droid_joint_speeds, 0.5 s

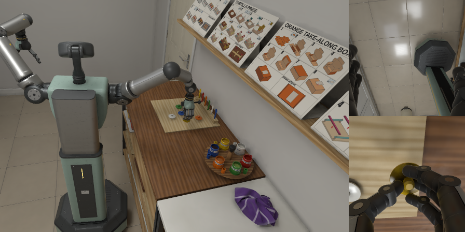R joints 28 137 -66 108 -55 28 -115, 149 -679 94, -7 -1 -100, -96 -27 7, 12, tips 0 -13 144, 23 4 144, 0 17 147, -23 4 144. L joints -18 147 21 88 -84 53 -159, 490 413 319, 0 0 -100, 0 -100 0, 126, tips 0 76 145, 23 -74 147, 0 -74 147, -23 -74 147. Torso joints 685. Base. Camera -1219 -259 1104, 79 -19 -58, -15 -98 12

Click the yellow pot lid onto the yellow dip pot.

[-0.02, 0.05, -0.39, -0.54, 0.08, 0.31, -0.59, 1.00, 0.000, 0.000, 0.000, 0.000, 0.000, 0.000, 0.000, 0.000, 0.000, 0.000, 0.000, 0.000, 0.00, 0.00, 0.00, 0.00, 0.00, 0.00, 0.00, 0.00, 0.000, 0.000, 0.000, 0.000, 0.000, 0.000, 0.000, 0.000, 0.000, 0.000, 0.000, 0.000, -0.001, 0.000, 0.000, 0.000]
